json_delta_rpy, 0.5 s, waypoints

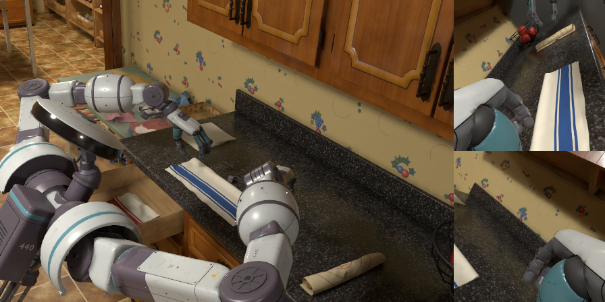R 669 -233 1079, 32 14 -94, 85 39 35, 40, tips 21 28 153, 30 88 155, 6 88 155. L 680 241 1016, 18 -10 -98, -46 87 -18, 58, tips 21 -19 153, 30 -97 155, 6 -97 155. Base. Camera -306 -1171 1957, 55 68 -47, 79 -60 6

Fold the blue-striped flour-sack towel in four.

{"right": {"position": {"x": 0.0, "y": -0.1, "z": -0.1}, "rotation": {"roll": 0.1, "pitch": 0.0, "yaw": 0.0}, "grip": 0.34, "thumb": {"thumb_x": 0.4, "thumb_y": 0.3, "thumb_z": 0.0}, "middle": {"middle_x": 0.0, "middle_y": 0.0, "middle_z": -0.1}}, "left": {"position": {"x": 14.2, "y": -103.2, "z": -50.2}, "rotation": {"roll": 8.2, "pitch": 3.8, "yaw": -24.6}, "grip": 0.52, "thumb": {"thumb_x": 0.0, "thumb_y": 2.4, "thumb_z": 0.0}, "index": {"index_x": 0.0, "index_y": -2.7, "index_z": 0.0}, "middle": {"middle_x": 0.0, "middle_y": -2.3, "middle_z": 0.0}}}
